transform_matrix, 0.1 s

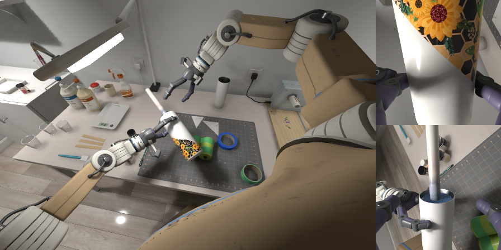R 481 -267 1065, 19 61 -77, 13 -80 -59, 96, tips 0 -56 146, 0 56 146. L 429 -216 987, 7 -100 -1, 27 2 -96, 64, tips 0 45 145, 0 -36 146. Camera 83 -47 1428, 53 -37 -76, -58 -82 0
right matrix: 0.973 0.127 0.194 0.481 -0.017 -0.796 0.605 -0.267 0.231 -0.592 -0.772 1.065; gripper: 0.096; thumb: 0.000 -0.056 0.146; index: 0.000 0.056 0.146
left matrix: -0.961 0.267 0.068 0.429 -0.064 0.023 -0.998 -0.216 -0.267 -0.964 -0.005 0.987; gripper: 0.064; thumb: 0.000 0.045 0.145; index: 0.000 -0.036 0.146

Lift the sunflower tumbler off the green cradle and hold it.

right matrix: 0.972 0.127 0.197 0.481 -0.019 -0.797 0.604 -0.267 0.234 -0.591 -0.772 1.065; gripper: 0.097; thumb: 0.000 -0.057 0.146
left matrix: -0.963 0.261 0.067 0.429 -0.063 0.023 -0.998 -0.216 -0.262 -0.965 -0.006 0.987; gripper: 0.050; thumb: 0.000 0.002 0.133; index: 0.000 0.022 0.115
